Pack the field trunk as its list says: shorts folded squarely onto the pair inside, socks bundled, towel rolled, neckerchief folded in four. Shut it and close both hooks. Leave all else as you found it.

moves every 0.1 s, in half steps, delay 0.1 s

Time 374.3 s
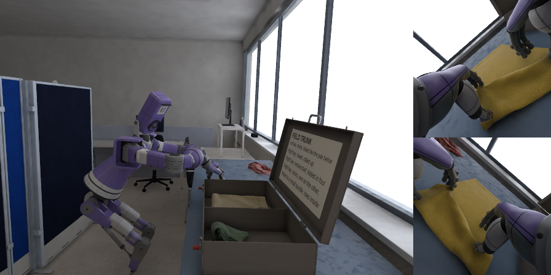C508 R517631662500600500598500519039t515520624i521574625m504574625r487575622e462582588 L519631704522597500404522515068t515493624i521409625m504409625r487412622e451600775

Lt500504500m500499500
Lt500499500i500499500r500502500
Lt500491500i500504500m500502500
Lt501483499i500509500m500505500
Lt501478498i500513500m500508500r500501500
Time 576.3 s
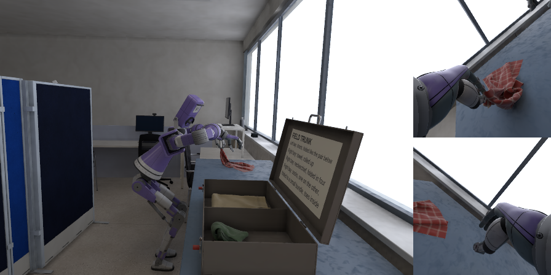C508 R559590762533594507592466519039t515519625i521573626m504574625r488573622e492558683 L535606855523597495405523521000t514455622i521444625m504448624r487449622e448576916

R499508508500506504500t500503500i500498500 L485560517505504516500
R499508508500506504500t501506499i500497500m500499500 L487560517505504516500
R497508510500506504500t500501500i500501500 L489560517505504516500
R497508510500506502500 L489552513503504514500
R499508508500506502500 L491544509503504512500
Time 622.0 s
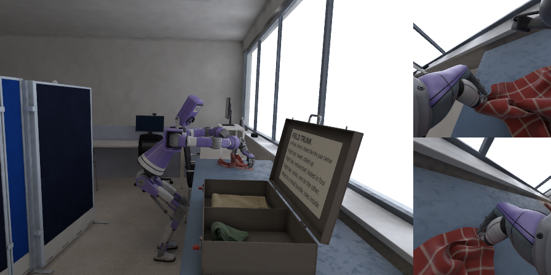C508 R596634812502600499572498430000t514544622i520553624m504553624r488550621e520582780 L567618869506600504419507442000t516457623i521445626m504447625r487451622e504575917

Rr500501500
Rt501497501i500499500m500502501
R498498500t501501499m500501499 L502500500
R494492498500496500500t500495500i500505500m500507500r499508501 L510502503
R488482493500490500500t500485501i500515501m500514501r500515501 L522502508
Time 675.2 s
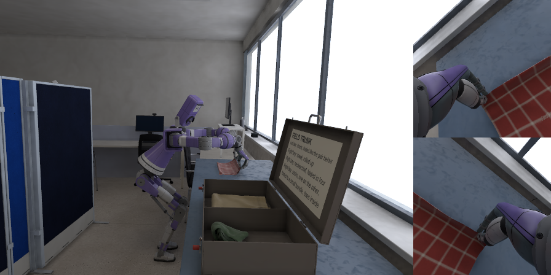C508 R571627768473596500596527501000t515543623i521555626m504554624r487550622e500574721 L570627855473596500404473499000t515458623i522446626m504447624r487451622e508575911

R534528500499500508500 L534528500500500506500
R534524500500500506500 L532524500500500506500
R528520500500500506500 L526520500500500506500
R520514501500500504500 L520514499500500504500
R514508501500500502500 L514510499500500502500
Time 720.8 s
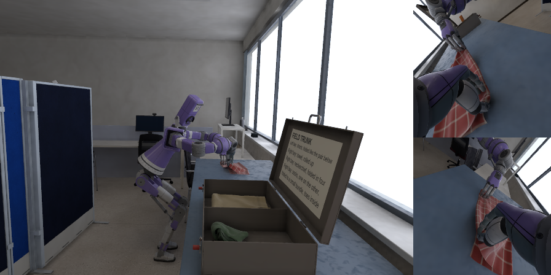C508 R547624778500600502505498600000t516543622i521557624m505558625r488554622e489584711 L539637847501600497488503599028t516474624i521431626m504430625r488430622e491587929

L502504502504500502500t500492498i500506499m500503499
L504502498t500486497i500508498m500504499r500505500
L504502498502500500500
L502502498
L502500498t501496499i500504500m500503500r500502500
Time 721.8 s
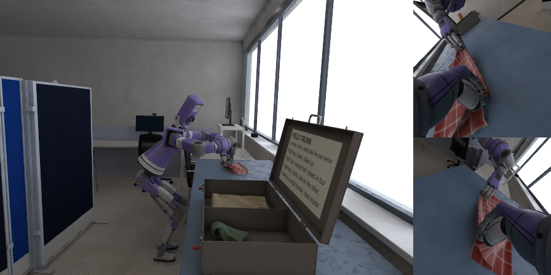C508 R547624778500600502505498600000t516543622i521557624m505558625r488554622e489584711 L540637847500600499488501599002t516458621i521443623m504439624r488440622e493587928

Lr500501500
Lt500497499i499503499r500501500
Lm500501500
L500498500i500504499r500501500
L502490500t501496499m500501500
L504480502
L504472504m500501500r500501500
L506466506
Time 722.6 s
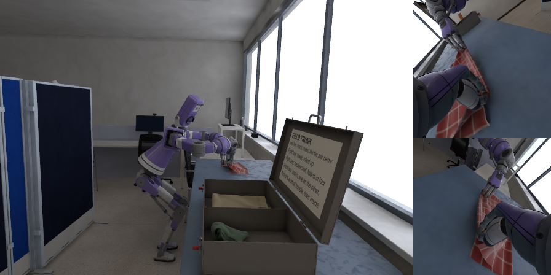C508 R547624778500600502505498600000t516543622i521557624m505558625r488554622e489584711 L540635846500600499488501599000t516457621i521443624m504441624r488443622e493586928

L507462509m500501500
L510464507i499505499
L508472505t500496499r500501500
L506478502
Lt501494498m500501500
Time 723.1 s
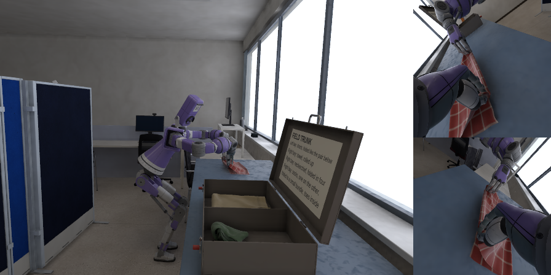C508 R547624778500600502505498600000t516543622i521557624m505558625r488554622e489584711 L542627848500600499488501599000t516458621i521443624m504442624r488444622e493583928

Rm500496499 L500496500i500506498r500501500
hold
Rt500507497 Lm500501500
hold
R500498500
R494496500 L494498502r500501500
R484494499498500500500 L486494501
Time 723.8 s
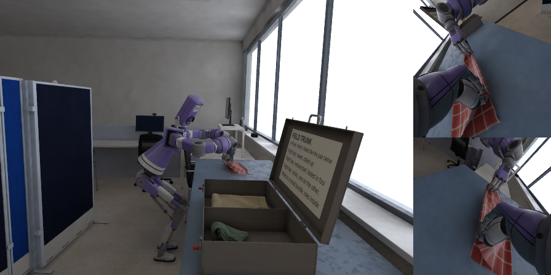C508 R547624778500600502505498600000t516543622i521557624m504558625r488554622e489584711 L542625848500600499488501599000t516457622i521443624m504444624r488445622e494583928

R472492496e481488485 L474488500e487488511
R464488495 L468486500e485486513
R458484493498500500500 L462482501502498500500
R456478495 L460478501
R466468496498500496500 L468468500502500496500
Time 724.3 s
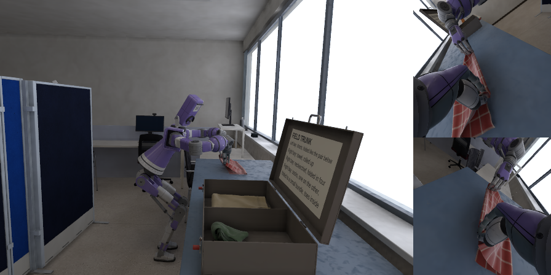C508 R538621777500600500505500600000t516543622i521557624m504558625r488554622e484581707 L534621848501600500487500599000t516457622i521443625m504444624r488446622e490580931

R484460497499500492500 L484458501501500492500t501494498
R504458498501500488500 L506454502501500488500
R520458499501500486500 L522458502501500486500m500501500
R530458500501500486500 L530458502501500486500t501494498
R532462500501498486500 L532462502501500488500
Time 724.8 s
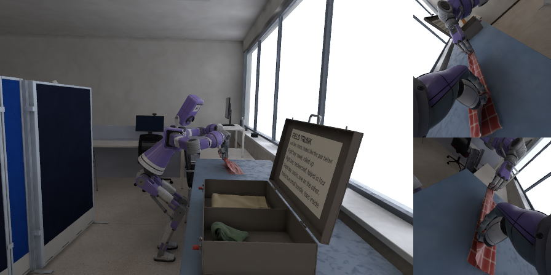C508 R538610776510599500505499600000t516543622i521557624m504558625r488554622e480578705 L534611848510599500487501599000t516457622i521443625m504444624r488446622e488577933

R534464502501498486500 L536464503501500486500e511482491
R538468503501500486500 L538468503503500484500i499507498e511482491
R542474503501500486500 L540474503501500486500e511488491
R544476501501502484500 L544476503501500486500t501494498e513492489
R546480501501500484500e515490511 L548480503501500484500t501493498m500501500r500501500e513492489
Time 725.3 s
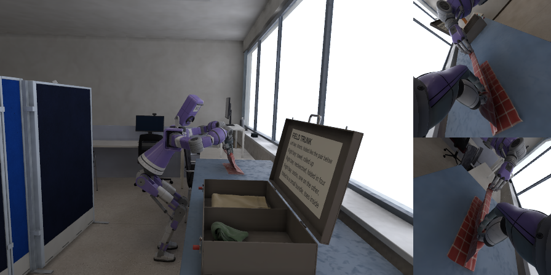C508 R549602777523597501505497600000t516543622i521557624m504558625r488554622e485576708 L545602849522598501487502599000t516457622i520443625m504444624r488446622e491573930

R546482501501500484500 L546480501501500484500
R546484503501500484500 L546484501501500486500i500508498
R548486501501500486500 L548488503501500486500i500509497m500502499
R550490502501500488500 L548492503501500486500t501493497r500501500
R550494504501500488500 L550494504501500486500t501492497
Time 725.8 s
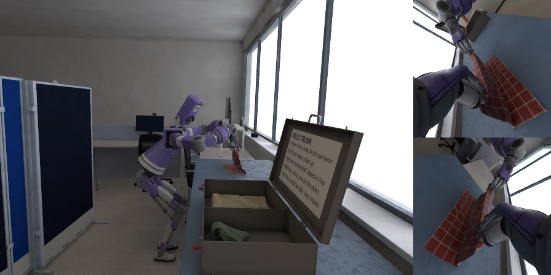C508 R562597777535594503504496600000t516543622i521557624m504558625r488554622e489575711 L558597850535594502488502599000t516457622i521443625m504445624r488447622e495572927

R544498503501500488500 L544498503501500488500
R536498501501502490500 L538498503501500490500
R528498500501502492500 L528498502501500492500
R520500501498500494500 L518498501
L510500501
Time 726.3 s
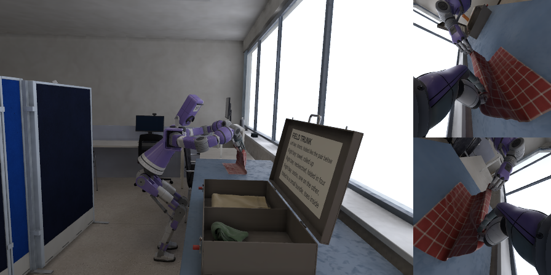C508 R572596778543590503504495600000t516543622i521557624m504558625r488554622e494576715 L568597850543590503488503599000t516457622i521443625m504445624r488448622e498573924

R502500500 L504500500500500498500
hold
L498500502
hold
hold
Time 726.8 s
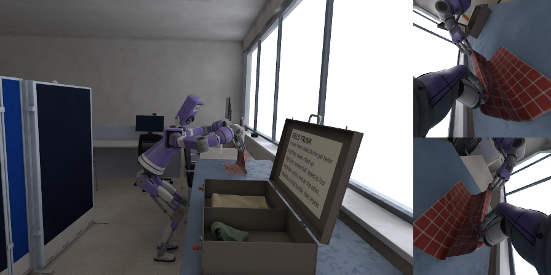C508 R573596778544590502504495600000t516543622i521557624m504558625r488554622e495576716 L569597850544590503488503599000t516457622i521443625m504445624r488448622e498573924

L500500500
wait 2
R508502501500500498500 L508502503502500498500
R516504503500500496500 L516504503502500496500
R528508504503500492500e508500507 L524506506500500494500
R536508507503500490500 L530508506501500492500e502502498
R542508507501500490500 L535510509501500490500e504502494
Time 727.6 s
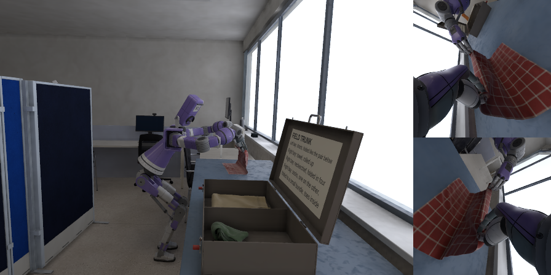C508 R577598778547588503504494600000t516543622i521557625m504558625r488554622e496576717 L573598851547588503488503599000t516457622i521443625m504445624r488448622e499574923

R544510507501502488500 L541510509501500488500e507504492
R546512507501502486500 L541512509501500486500
R546518507501500488500 L541518509503500486500
R546514507501500486500 L544516507501500486500
R544520505501500484500 L542520507501500486500
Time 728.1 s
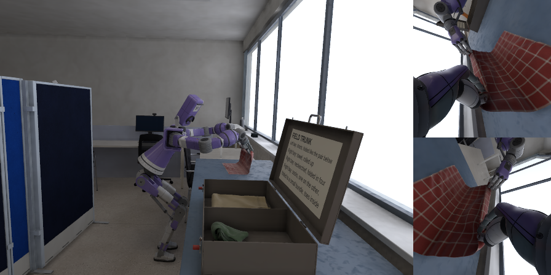C508 R589601781556583504503493600000t516543622i521557625m504558625r488554622e501578722 L584601853556583504489503599000t516457622i521443625m504445624r488448622e501575921

R542522505501500484500 L540520505501498484500
R542524503501500484500 L540522505501498482500
R542524503501500482500 L540526505501500482500
R542526503501502482500 L540528505501500484500
R540528503501502484500 L540528503503500484500
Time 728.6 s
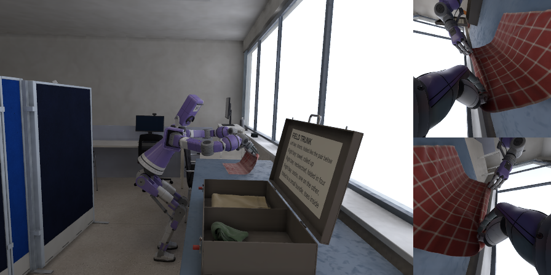C508 R601606782568574505502491600000t516543622i521557625m504558625r488554622e504584726 L595607854567574505489504599000t516457622i521443625m504445624r488448622e503580918

R540530503501500484500 L540530503503500484500
R540532503501500484500 L540530505501500484500
R538532503501500486500 L538532505501500486500e507518486
R536534503501500488500 L536534505501500488500e511516483
R538534503501500488500 L536534503501500488500
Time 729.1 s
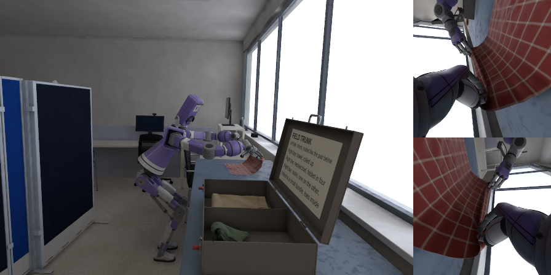C508 R612614783577564506500490599000t516543622i521557625m504558625r488554622e507591733 L606614855577564506490504599000t516457622i521443625m504445624r488448622e505586914

R536534503501502488500 L536534505501500490500
R536534503501502490500 L536534503501500490500
R530530502501500492500 L530532502501500490500
R526526502499500492500 L526528504501498490500
R520520501499500492500 L520520503
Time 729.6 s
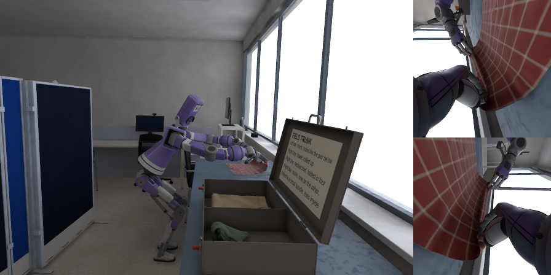C508 R621623784582557507500489599000t516543622i521557625m504558625r488554622e511597743 L615623856582557506490504599000t516457622i521443625m504445624r488448622e508593908

R514512499 L514510503500500496500
R506506496500502498500t500503499i499497499m500499499r500502500 L506506502t500497499i500506498m500499500r499497500
R502500494t500495501i500501500m500501500r500505500 L502502506t500504501i500501499m500497501r500494500
R501500492t499485502i500509501m500508500r500511500 L499498508t499514502i500493500m500490501r500489500
R501498492t499490502i500503501m500503500r500506500 L499498508t500510502i500498500m500496501r500494500
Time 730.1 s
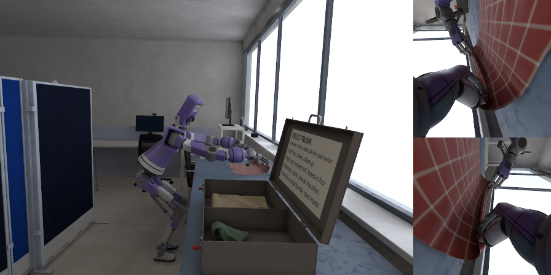C508 R623625783584554506500489599003t516541623i521559625m504559625r488557622e513598747 L618625857583555506490504599001t515459623i521442625m504443624r487444622e509595905

R500496494t499488501i500507500m500507500r500508500 L500496506t500512501i500492500m500493500r500492500
R500494494t500496500i500501500m500502500r500503500 L499494508t500504500i500498500m500499500r500497500
R500494494t500492500i500507500m500507500r500508500 L499492508t500507500i500492500m500493500r500492500
R501492492t500498500i500502500m500502500r500502500 L500492506t500502500i500498500m500498500r500497500
R501490492t500493500i500507500m500506500r500506500 L500490506t500507500i500493500m500493500r500493500
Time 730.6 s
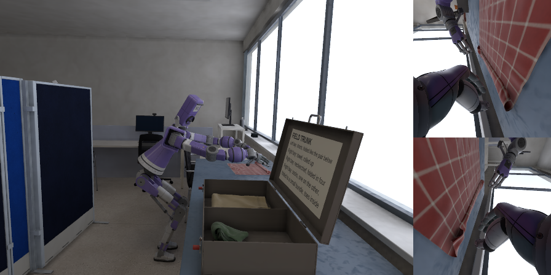C508 R624624781584554506500489599026t515526624i521567625m504567625r488568622e513597746 L617624859583555506490504599024t515472624i521434625m504434625r488433622e508595906

R500488494t500490500i500510500m500510500r500510500 L500490506t500511500i500490500m500490500r500490500
R500492496t500490500i500511500m500510500 L500494504t500511500i500489500m500489500r500489500
Ri500507500r500507500 Lt500508500
L500500500
hold
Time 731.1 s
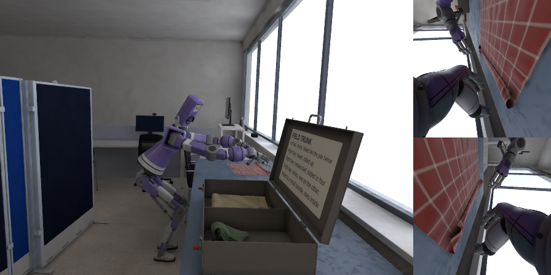C508 R624622780584554506500489599048t515516624i521579625m504578625r488579622e513596746 L617622860583555506490504599047t515484624i521422625m504422625r487421622e508594907

Rt500498500i500501500m500502500r500502500 Lt500502500i500498500m500498500r500498500
R496498500504502504500t500493500i500507500m500507500r500507500 L496498500496496502500t500507500i500493500m500493500r500493500
R490496499505506508500t500492500i500508500m500508500r500508500e493494479 L490494501494492506500t500508500i500492500m500492500r500492500
R484492497509510513500e488490469 L486490501489488511500
R482486495513514517500 L482486501485486515500
R478484492517518519500 L478486502481484517500
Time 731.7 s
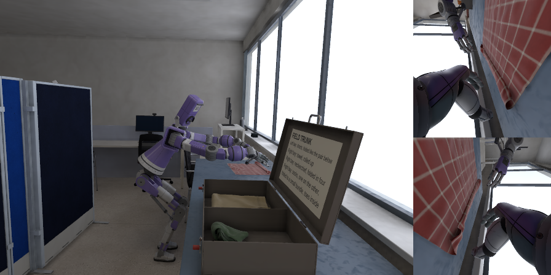C508 R622621780581559505505486599063t514508624i521586625m504586625r488587622e511595742 L616621860581559508484508598063t515492624i521414625m504414625r487413622e507593909

R476484494517518521500 L476486504479480518500
R474486494518518523500 L476484502478480520500e490476521
R474484494518520523500 L476482502476480520500
R475486492518520523500 L476486502478480520500
R476488494518518523500 L478488502478480520500
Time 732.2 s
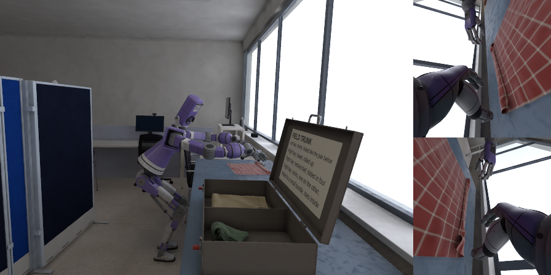C508 R615618778568573502526474593064t514507624i521587625m504587625r488587622e508591733 L609617861568573508465522591064t515493624i521413625m504414625r487413622e505588915

R478490494518518523500 L478490502478480520500
R478492494516520523500 L476492502478478520500
R478494496514522523500 L478496500483476519500
R480498497511524521500 L482498501487474519500
R484500499509526521500e495470490 L484500499489472519500
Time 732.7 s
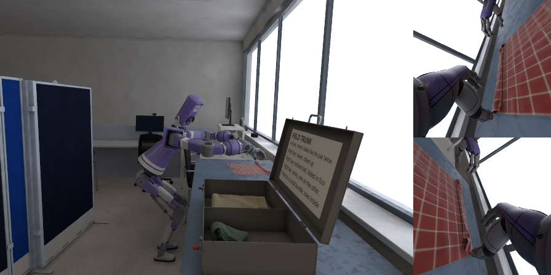C508 R608616776552585503548468582064t514507624i521587625m504587625r488587622e505586728 L602616861552585505444530577065t515493624i521413625m504414625r487413622e502586918

R484502499507526521500 L484500499489472517500
R484502499507526521500 L484502499491470517500
R484504499507526521500 L484504499491470519500
R486504499507526521500 L484504497491472519500
R484506499507526521500 L484504499491472519500e507488492
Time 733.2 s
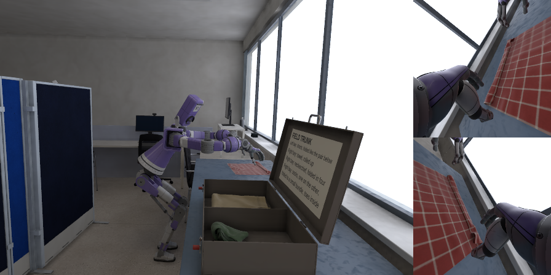C508 R604616775536593498571474565064t514507624i521587625m504587625r488587622e504580726 L597616862535593508421525557065t515493624i521413625m504413625r487413622e503584917

R484506499507526519500 L484506499491472517500
R486506499507526519500 L484508499491472517500
R486508499505526520500 L484510499491470519500
R488506499505526520500 L486506499491472519500
R490506499507526521500 L488506499491472519500
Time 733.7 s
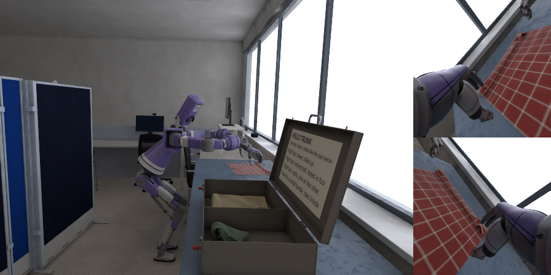C508 R599619775518598497588485544064t514507624i521587625m504587625r488587622e505578727 L592618861517598507406514532065t515493624i521413625m504413625r487413622e505583915

R490508499507526521500 L490506499491472517500
R488514499505526518500 L488514499493470518500
R486522497503528518500 L484522499495470518500
R486534499501524514500 L484534499497474514500
R488540499499520510500e506502506 L488538497499478510500
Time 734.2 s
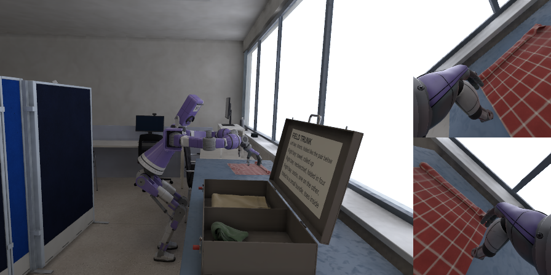C508 R595622775500600500598500521064t514507624i521587625m504587625r488587622e507577730 L588622861499600501400499505065t515493624i521413625m504413625r487413622e508583911

R492534499499514508500 L492534497499484508500e505506492
R496522500500510506500 L496524500500490506500
R498512500 L498510500500494502500
hold
hold
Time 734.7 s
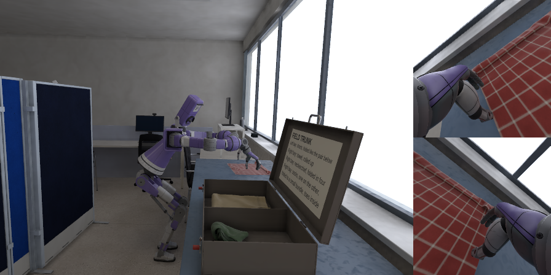C508 R593629775493600500599507509064t514507624i521587625m504587625r488587622e508578732 L586629860493600500401493491065t515493624i521413625m504413625r487413622e509585909

hold
R504504500 L500504498
R506506498498498500500 L502508498
R510510499 L502512496500498500500
R512514499500498500500 L502516494500496500500
R514518499500496500500 L505518492500496500500
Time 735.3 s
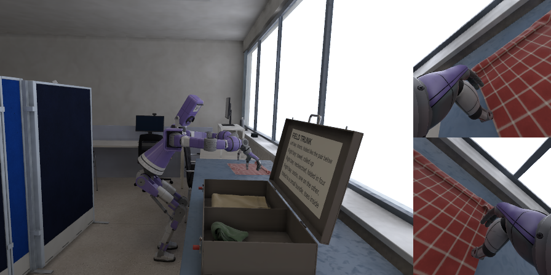C508 R594630774493600499599507510064t514507624i521587625m504587625r488587622e509578733 L586630860493600500401493491065t515493624i521413625m504413625r487413622e509586909

R516518497 L505518492500496500500
R512518499500496500500 L504518494
R506516498 L502518496
R504512498 L500514498
R502508500 L500510500
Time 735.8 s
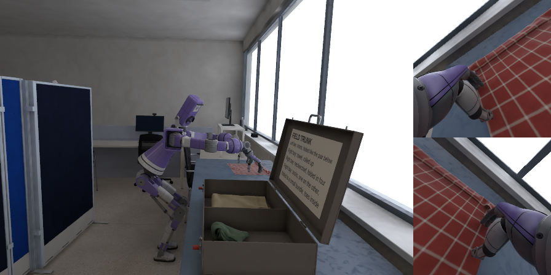C508 R597635774493600499599507513064t514507624i521587625m504587625r488587622e511581736 L587635858493600499401493488065t515493624i521413625m504413625r487413622e510588907

L500504500
R500502500
hold
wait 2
R500502500 L500502500
hold
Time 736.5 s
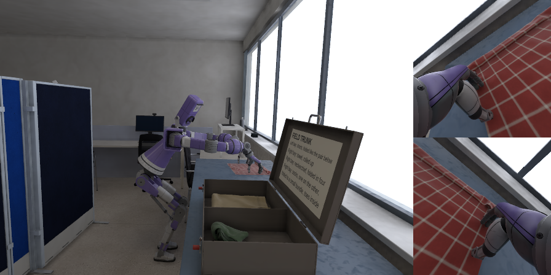C508 R598636774493600499599507513064t514507624i521587625m504587625r488587622e511582736 L587636858493600499401493488065t515493624i521413625m504413625r487413622e510589907

R500504500 L500504500498500500500
R500504500 L500506500
R500506500 L498508500m500499501
R498506500
R498506500
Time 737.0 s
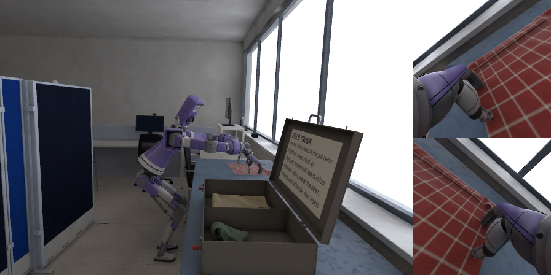C508 R598637774493600499599507513064t514507624i521587625m504587625r488587622e511582736 L587637858494600499401494488065t515493624i521413625m504413625r487413622e509589907

hold
R496506500 L496508500
R492506499i500499500 L492506497
R490506497m499500501 L488506497m500499501
R490506497 L488508499
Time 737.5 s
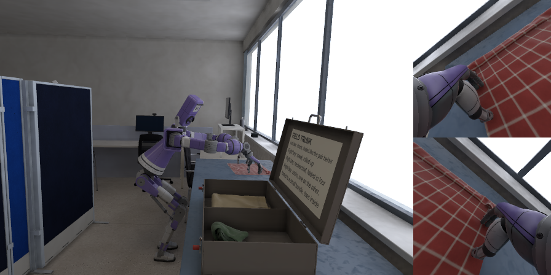C508 R597637774494600499599506513065t514507624i521587625m504587625r488587622e510582735 L586637858494600499401494488065t515493624i521413625m504412625r487413622e509589907

R488506497 L490508499
R488506499m500499501 L490508499m500501501
R490506497 L488506499
R490506497 L488508499500498502500m500502501
R488506497m501498500 L488508499
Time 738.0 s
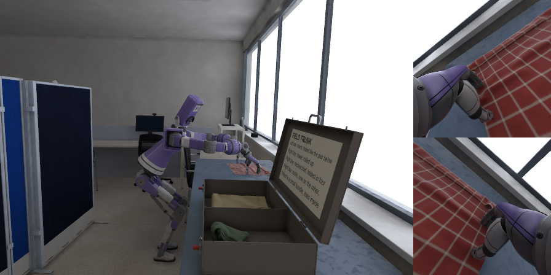C508 R594637774494600499599506513065t514507624i521586625m504588626r488587622e509582733 L584636857494600499401494488066t515493624i521413625m504412626r487413622e508589909

R488506499 L488508499
R490506499 L488506499m500502500
R490506497 L490506499
R488506497 L490506501m500502500
R488506497 L488506499
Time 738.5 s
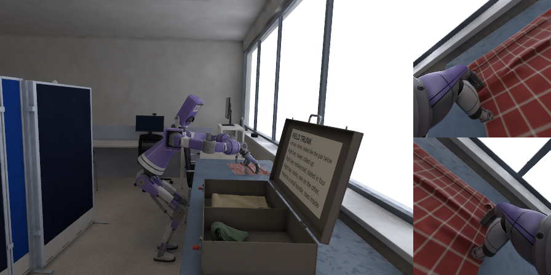C508 R592637773494600499599506513065t514507624i521586625m504587625r488587622e507582730 L581636857495600499401494488065t515493624i521413625m504413626r487413622e507590910

R490506499 L488506499
R490504499 L490506499
Rm499499501
hold
hold
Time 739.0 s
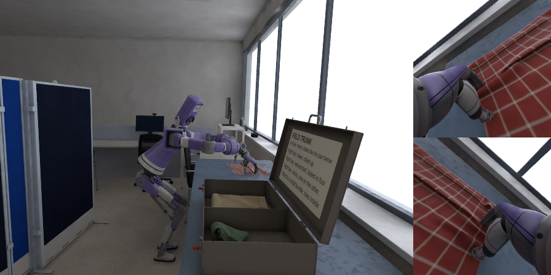C508 R590637773494600499599506513064t514507624i521586625m504586626r488587622e506582729 L579637857494600499401494488065t515493624i521413625m504413625r487413622e507590911

hold
R502504498499500512500t501504500i500498500m500499500r500495500 L500506500502500506500t500497500i500502500m500501500r500505500
R506500498498500524500t501509500i500496500m500497499r500493500 L502506500501500510500t500492500i500504500m500502500r500506500
R508498501496502528500t501514499i500493500m500496499 L506506500499500512500t500495500i500505500m500504500r500504500
R508498503496500526500t501515499i500491500m500495500r500495500 L506506500499500510500t500496500m500502500r500504500
R506500502497500518500t500513499i500490500m500494500r500495500 L506506502t500499500m500502500r500502500
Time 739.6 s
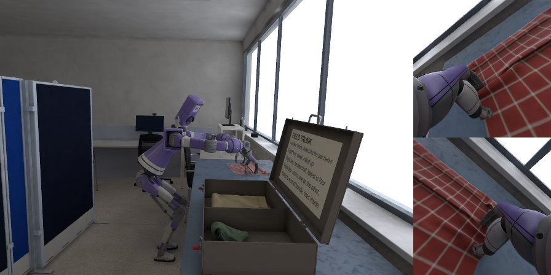C508 R590636773480598498597521512050t516517624i521581625m504583625r488581622e510581734 L580636857489599499401489488056t515488624i521417625m504416625r487418622e508589909

R506502500499500510500t500509499i500492499m500493500r500494500 L504508500500500506500t500496500i500505500m500505500r500505500
R506502500t499491501i500502500m500499501r500501500 L506508500t500496500i500505500
R506502500500500502500i500505500 Lt500496500m500504500
Rr500503500 Lt500498500i500501500m500500501r500503500
L500506502t500501500m500500501r500500499
